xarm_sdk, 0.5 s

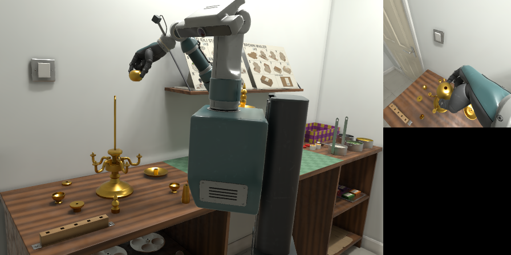R 408 -367 483, 23 45 -86, 89 -46 -1, 29, tips 14 17 124, 14 76 125, 6 45 62, -10 42 56, -22 41 51. Base. Camera -4 738 534, 17 -96 -21, -98 -18 5
arm.set_servo_cartesian([408.4, -367.4, 483.2, -179.4, -30.4, 62.1])
arm.set_gripper_position(254)
arm.move_thumb(13.6, 16.9, 124.3)
arm.move_index(13.6, 76.0, 125.3)
arm.move_middle(6.4, 45.1, 62.4)
arm.move_ring(-10.4, 42.5, 56.0)
arm.move_little(-21.9, 41.4, 51.0)
base.move(0.0, 0.0, 0.0)

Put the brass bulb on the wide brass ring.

arm.set_servo_cartesian([455.1, -396.8, 437.3, -178.9, -30.5, 40.3])
arm.set_gripper_position(121)
arm.move_thumb(17.5, 46.9, 116.2)
arm.move_index(18.4, 46.1, 116.4)
arm.move_middle(6.5, 45.1, 62.3)
arm.move_ring(-10.6, 42.8, 55.8)
arm.move_little(-21.4, 41.4, 51.0)
base.move(0.0, 0.1, 0.0)
